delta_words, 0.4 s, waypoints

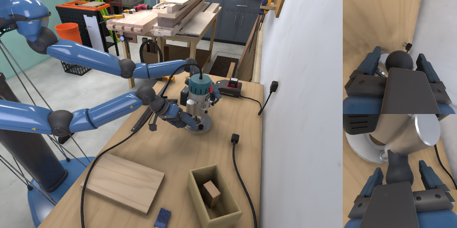R 61 574 579, 69 72 5, 62 -57 -54, 86. L 204 569 735, 49 50 -72, 39 -86 -33, 86. Camera 644, 0 66 75, 100 0 0

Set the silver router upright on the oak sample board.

R up 1 close 40 L right 1 close 39
